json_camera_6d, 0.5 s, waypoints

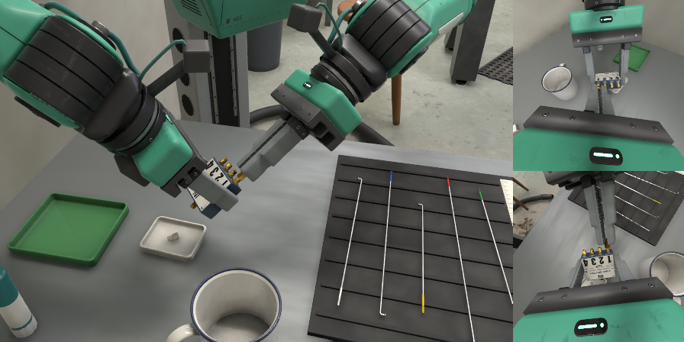R -49 14 518, 53 46 71, 46 55 -70, 54. L -5 -6 502, -72 69 7, -31 -41 86, 5. Camera 447, -2 -78 -63
{"right": {"position": [-0.049, 0.014, 0.518], "rotation": [0.716, -0.694, -0.078, 0.458, 0.551, -0.698], "gripper": 0.054}, "left": {"position": [-0.005, -0.006, 0.502], "rotation": [-0.624, -0.595, -0.507, -0.306, -0.411, 0.859], "gripper": 0.005}}

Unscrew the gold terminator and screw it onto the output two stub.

{"right": {"position": [-0.050, 0.014, 0.518], "rotation": [0.716, -0.694, -0.079, 0.457, 0.552, -0.698], "gripper": 0.044}, "left": {"position": [-0.005, -0.006, 0.502], "rotation": [-0.235, -0.139, -0.962, -0.655, -0.709, 0.262], "gripper": 0.000}}
